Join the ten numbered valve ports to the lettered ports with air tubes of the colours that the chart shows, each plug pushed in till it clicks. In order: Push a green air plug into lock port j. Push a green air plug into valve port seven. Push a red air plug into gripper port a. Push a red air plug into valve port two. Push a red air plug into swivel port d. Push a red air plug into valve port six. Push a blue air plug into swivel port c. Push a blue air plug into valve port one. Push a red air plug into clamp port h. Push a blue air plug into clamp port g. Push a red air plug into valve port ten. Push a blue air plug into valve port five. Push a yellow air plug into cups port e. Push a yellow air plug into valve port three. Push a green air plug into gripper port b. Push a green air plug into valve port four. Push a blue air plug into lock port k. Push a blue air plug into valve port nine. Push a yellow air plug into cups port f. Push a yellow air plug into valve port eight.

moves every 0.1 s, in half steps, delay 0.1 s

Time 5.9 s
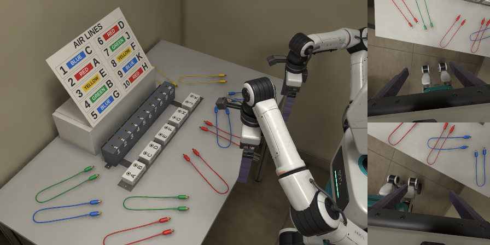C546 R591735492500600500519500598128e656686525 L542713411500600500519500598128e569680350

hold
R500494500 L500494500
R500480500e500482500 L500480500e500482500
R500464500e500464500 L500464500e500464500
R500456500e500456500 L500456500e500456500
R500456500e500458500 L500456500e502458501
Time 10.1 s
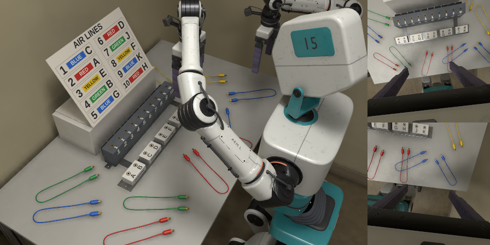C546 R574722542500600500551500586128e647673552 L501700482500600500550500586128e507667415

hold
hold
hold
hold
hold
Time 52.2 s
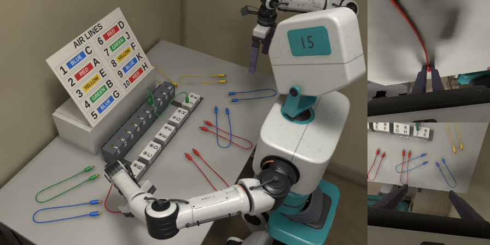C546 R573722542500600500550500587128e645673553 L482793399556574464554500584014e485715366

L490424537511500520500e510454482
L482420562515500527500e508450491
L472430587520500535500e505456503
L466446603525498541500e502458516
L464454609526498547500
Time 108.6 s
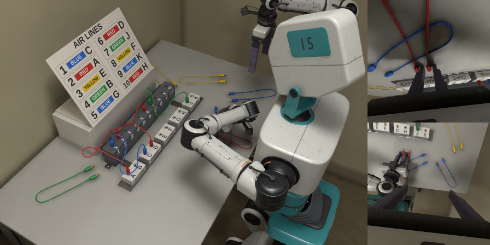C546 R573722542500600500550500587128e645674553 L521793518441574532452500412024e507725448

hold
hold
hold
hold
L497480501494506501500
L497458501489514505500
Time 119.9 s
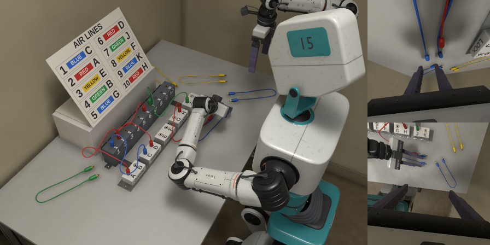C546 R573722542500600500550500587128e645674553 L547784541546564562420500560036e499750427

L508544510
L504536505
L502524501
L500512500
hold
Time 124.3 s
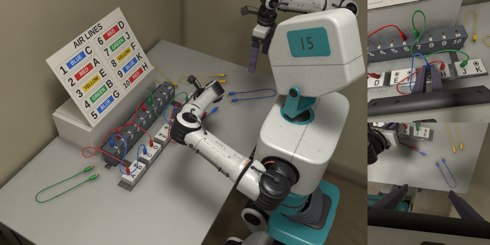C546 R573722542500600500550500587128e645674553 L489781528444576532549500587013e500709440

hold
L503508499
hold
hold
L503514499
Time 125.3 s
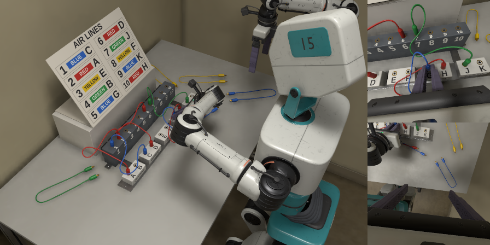C546 R573722542500600500550500587128e645674553 L489784528442575533549500587013e500711440

L506510499
L506494499e496500495
L506492499
hold
hold
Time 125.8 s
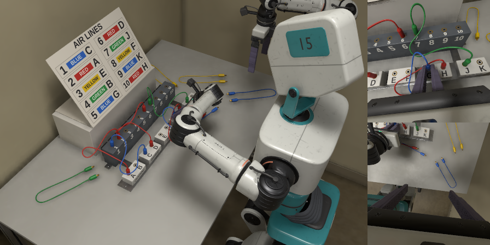C546 R572722543500600500550500587128e645674553 L489784528444576532549500587013e500711440

hold
L501498498
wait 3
L500500500
hold
hold
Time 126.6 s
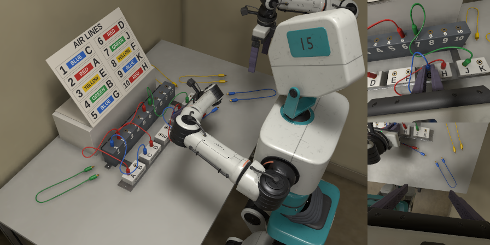C546 R573722542500600500550500587128e645674553 L489784528444576532549500587013e499712440

hold
L500500500500500500515
L500500500500500500514
hold
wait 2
L511482495
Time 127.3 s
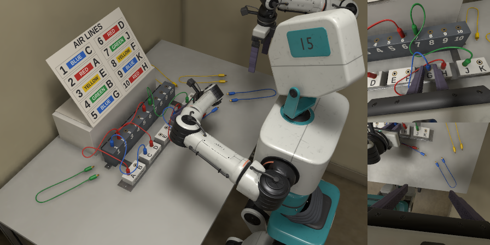C546 R573722542500600500550500587128e645674553 L489784528444576532549500587027e499712440

L528454488
L542434485502498497500
L550426483507494490500
L550438488516486477500
L545462494526476462509
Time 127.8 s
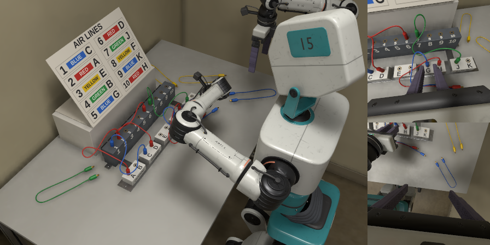C546 R573722542500600500550500587128e645674553 L497771525446577533547496588027e499704438

L538484502533470452500
L535498505531468448500
L533506508527468446500
L528514512524468446500
L524520514520468446500
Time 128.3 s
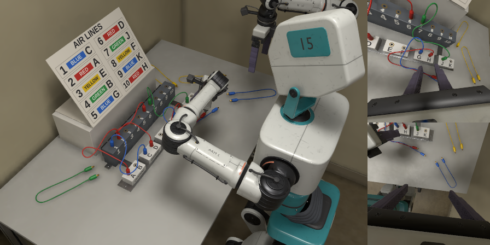C546 R573722542500600500550500587128e645674553 L508767525472586543512458590036e492709429

L520522516517468444500
L518522517513466441500
L518524517511466442500
L516524518505468443500
L515524520502468441500
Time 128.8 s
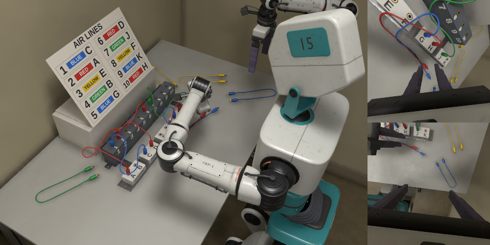C546 R573722542500600500550500587128e645674553 L514772529503586552459454579036e489724424

L516526523499470441500
L516528523495472443500
L514526522495476451500
L513522521494480459500
L508514513496488473500
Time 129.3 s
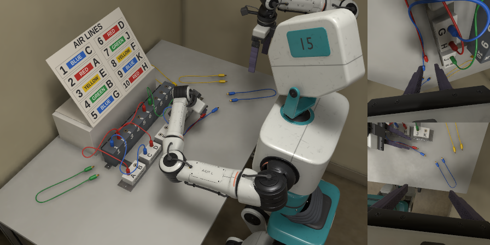C546 R573722542500600500550500587128e645674553 L518779535533578554423489562036e492738425

L505506506498494489500
hold
hold
L499502502502502501496
L504508515
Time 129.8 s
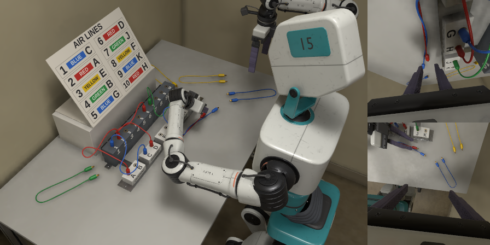C546 R573722542500600500550500587128e645674553 L519781537539574554418501558036e494740426

L513516531
L518524541
L517528546
L515530542
L513532531
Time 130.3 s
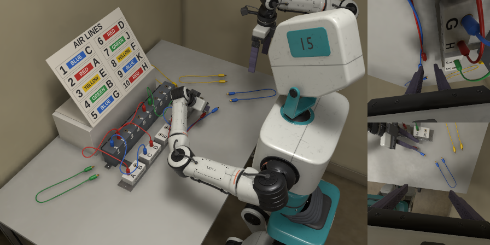C546 R573722542500600500550500587128e645674553 L523786546540574554419500559032e499741434

L508528517
L503522507
L508512496
L515504489
L518500484
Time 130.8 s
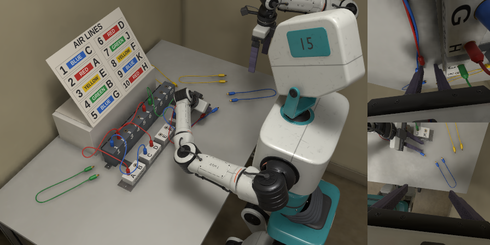C546 R573722542500600500550500587128e645674553 L525793550539574554419500558032e503744438

L517500482
L504500481
L489500480
L481500478
L478500475
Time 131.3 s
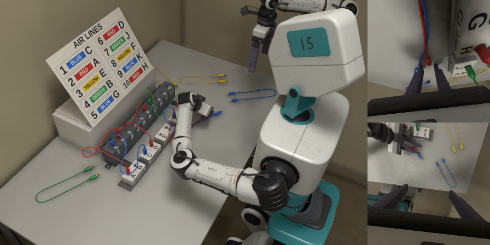C546 R573722542500600500550500587128e645674553 L527793545539574555419500558032e500745433

L477500477
L477500480
L485504487
L492508494
hold
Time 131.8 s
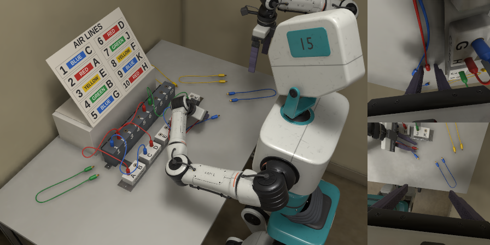C546 R573722542500600500550500587128e645674553 L521793539539574555419500558032e496746427

hold
hold
L497504501499500502468
hold
hold
hold
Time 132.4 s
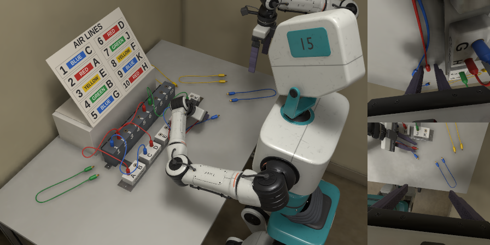C546 R573722542500600500550500587128e645674553 L521793539539574555419500559022e496746427

L497504501
hold
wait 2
L497476501501502506500
L497446501505508513500
L499426502514518529500
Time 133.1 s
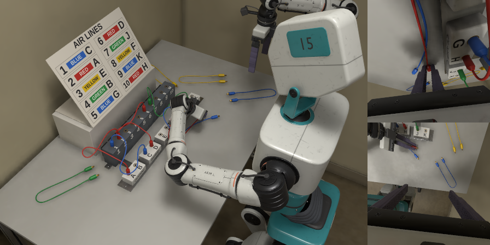C546 R573722543500600500550500587128e645674553 L521790539538575555420497560014e496745427

L496422502520528545500
L495424504520534552500
L494428505519536554500
L486434510518538556500
L477442513515538556500
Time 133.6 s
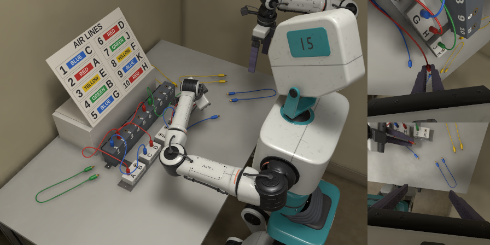C546 R573722542500600500550500587128e645674553 L519769540520577560451455574014e491731427

L469456520512536557500
L460468526508534559500
L453478531507534561500
L450486531504536561500
L449490533501536559500
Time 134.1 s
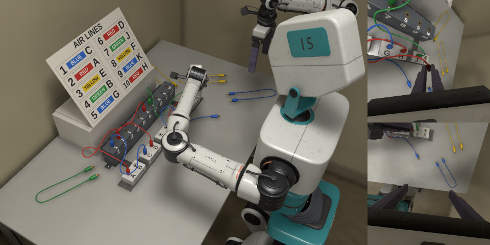C546 R573722542500600500550500587128e645674553 L509760547498577564510436576014e492719430

L447492534498534559500
L446496533495534560500
L443496534493534560500
L442496535490534561500
L440498539487532561500
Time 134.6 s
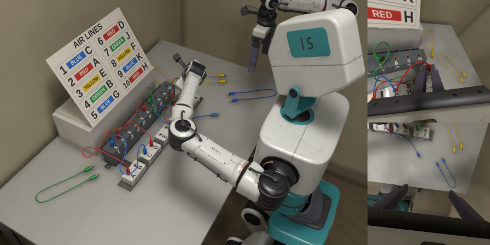C546 R573722542500600500550500587128e645674553 L494758556478572565565461565014e497713437

L436506541485528558500
L440516539485524550500
L458532527491516530500
L478542514
L492530504501500503500
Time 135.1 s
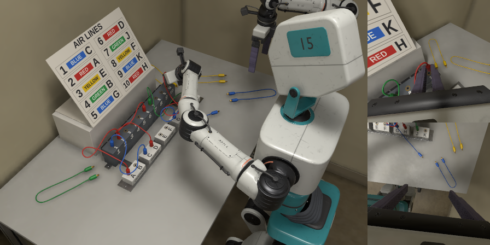C546 R573722543500600500550500587128e645674553 L480763565463567564586500551014e506713447

L500512500
hold
hold
hold
L498510499
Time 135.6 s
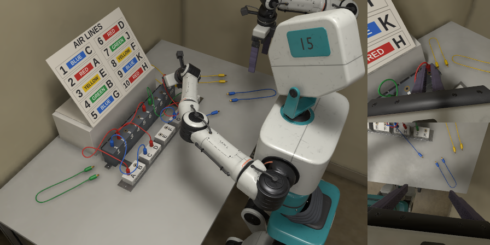C546 R573722542500600500550500587128e645674553 L479766566462567564586500551014e507715447

L499520497
L499522497
L501516498
L503510499
hold
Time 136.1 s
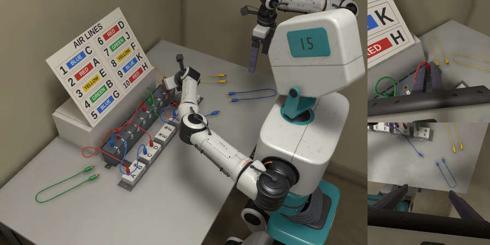C546 R573722542500600500550500587128e645674553 L479769565462566564586500551014e506717447

hold
hold
L503514499
L503524499
L503530499
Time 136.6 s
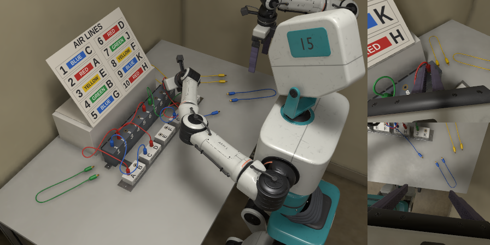C546 R573722542500600500550500587128e645674553 L479770565461566565586500551014e506717447

L500536500
hold
L501526498
L501512498
L501498498
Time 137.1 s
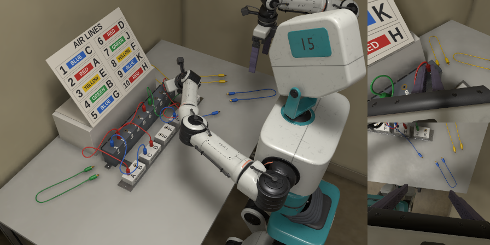C546 R573722542500600500550500587128e645674553 L479771565461565565586501551014e506718447

L501494498
hold
hold
L501498498
hold
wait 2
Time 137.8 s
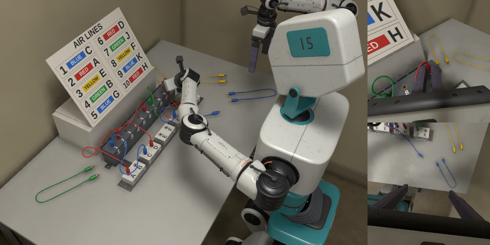C546 R573722543500600500550500587128e645674553 L479771565462567564586500551014e506718447

L500500500
hold
hold
hold
L500500500500500500514
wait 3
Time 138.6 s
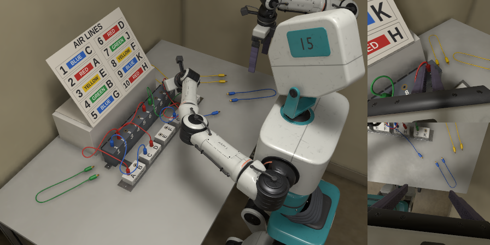C546 R573722542500600500550500587128e645674553 L479771565462567564586500551022e506718447

hold
hold
L502494494
L513476477
L525456456498500499500
L535448434
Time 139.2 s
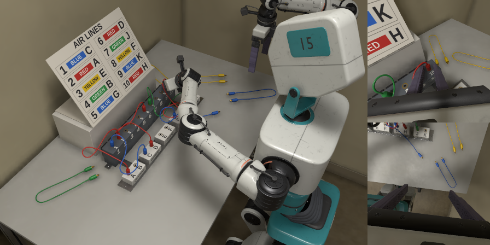C546 R573722543500600500550500587128e645674553 L481769563462567564586500551028e504716445

L543450416497500498500
L548458402
L550468394495500497508
L552476392
L548484390496498495500
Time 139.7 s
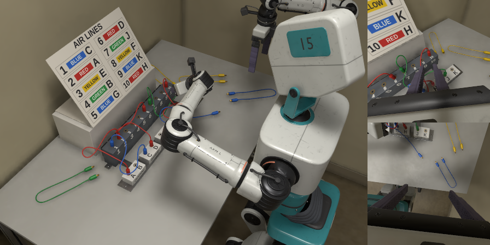C546 R573722542500600500550501587128e645674553 L492757540463568563586500551028e492703427

L540494384496490488500
L525502382499480480500
L505504380502470472500
L485506381503460468500
L466506383505454465500
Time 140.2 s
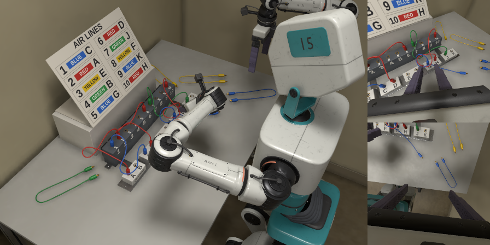C546 R573722542500600500550501587128e645674553 L500755509464573558578489562036e485700405

L454508386506450463500
L447506389506446463500
L445506390506442463500
L446506391506440466500
L448506392505440467500
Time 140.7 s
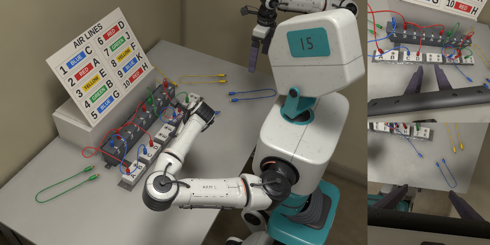C546 R573722542500600500550501587128e645674553 L488756478465581546533464587036e483705377

L448506392507440468500e530508409
L447504393506438470500
L447504393506438473500
L446504391504438476500
L446506391503440478500
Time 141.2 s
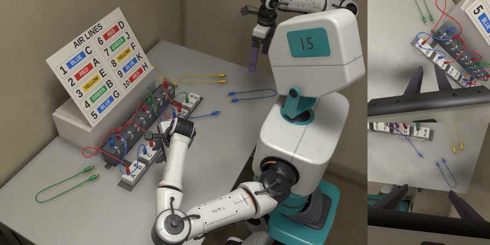C546 R573722542500600500550501587128e645674553 L473757449467589533470457585036e491709352

L448506392504444481500
L448504392504448483500
L451502399502452487500
L460504417501464491500
L470504438501476496500
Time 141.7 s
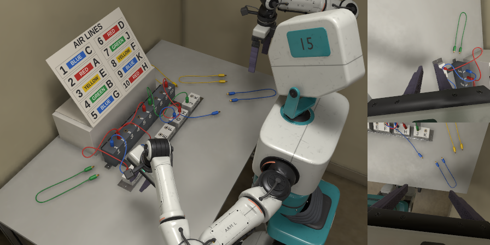C546 R573722542500600500550500587128e645674553 L459758419470593520425464555036e502713337

L484500467499486497500
L494500491
hold
hold
hold
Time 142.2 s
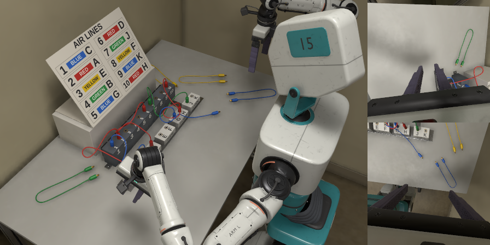C546 R573722543500600500550500587128e645674553 L454759411470594517418466546036e505714334

R500500500500502500500
R501502503499506502500
R502502508498512503500
R502504511497518505500
R503504514495526507500e520512499
R503506517494532508500e524514497
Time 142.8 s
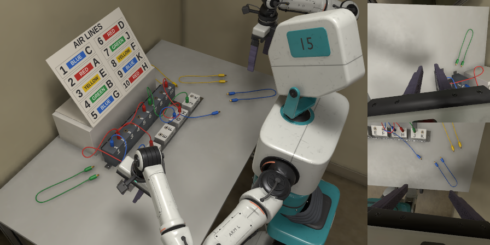C546 R573723544497600498557503582128e646676553 L455759411470594517418466546036e505714334

R504508519492536509500e526520501
R503510521490540508500e527526504
R501512523489544509500e525530505
R499514523486548510500e530536506
R499518523482552509500e527540506
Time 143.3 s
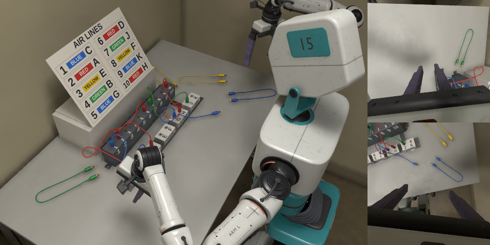C546 R574725549488599492582515556128e653682554 L455759411470594517418466546036e505714334

R495522521479556510500e524544507
R489526519477558509500e523548509
R486528517473558508500e517552511
R480530511469556506500e510556514
R474532506466556504500e504558515 L500500500
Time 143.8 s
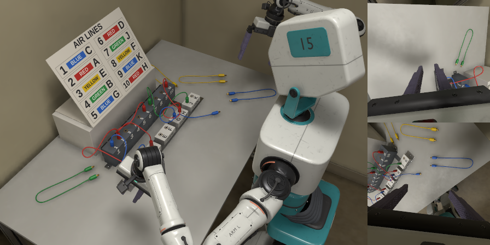C546 R572731555472594482596529502128e660695556 L455759411470594517418466546036e505714334

R467536502464556500500e496556517
R459534496462554498500e486558520
R452534489462552496500e481554521
R446532480461550493500e473548522
R440530474461546490500e463546523
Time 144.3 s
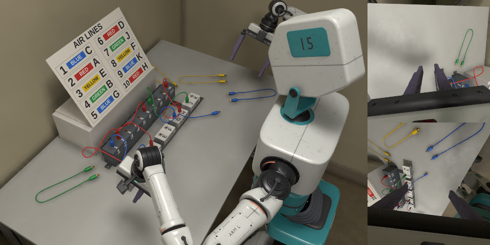C546 R562741555459585468581519445128e658711561 L455759411470594517418466546036e505714334

R436528466461542486500
R436528459464538482500
R436526452467532480500e437532522
R440524447473524476500e438496520
R445524443478516475500e433478520
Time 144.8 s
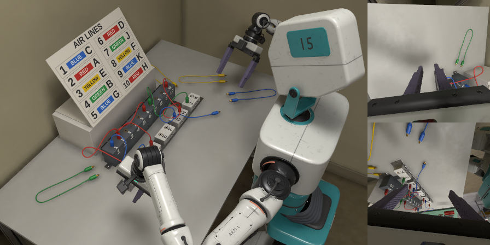C546 R544749544457578455555484418128e643725568 L454759411470594517418466546036e505714334

R452530438485508473500e424482516 Le503496499
R461534440491498470500e413482514
R470536441500492468500e405478508
R480534448507488468500e403472500 Le500502500
R488532458514486469500e408462493
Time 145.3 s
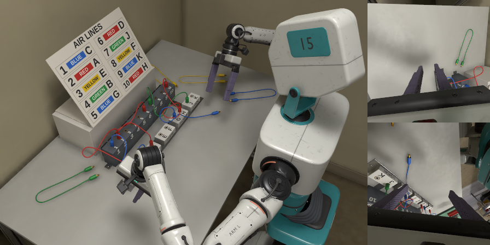C546 R532757528478582448543460419128e620719572 L455759411470594517418466546036e505713334

R495528472520486467500e412452486
R498524484525488471500e415446479
R501520496528490473500e426444474
R503514507530494474500e434442469
R503508517532496478500e443442466
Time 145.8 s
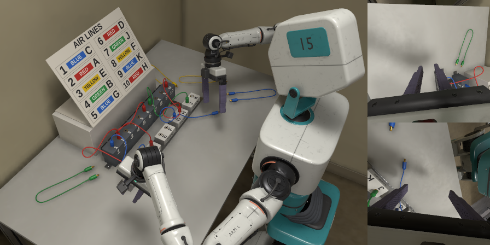C546 R530765521509593464541463417128e596707568 L454759411470594517418466546036e505714334

R503502524532498481500e452444465
R502494528531500483500e457448463
R503490531530502484500e464452464
R503488531528504488500e470456465
R502486528527504489500e478462468
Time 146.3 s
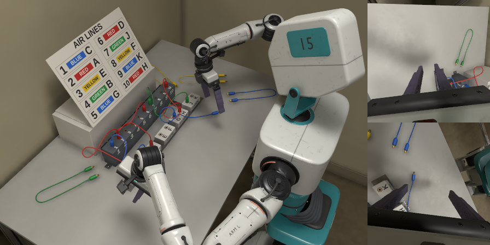C546 R531765528528596492536482409128e583692558 L454759411470594517418466546036e505714334

R501484527524502492500e480468472
R501486523519502494500e487472477
R500488517515502496500e491478482
R501492513509502497500e495486487
R500494507506502499500
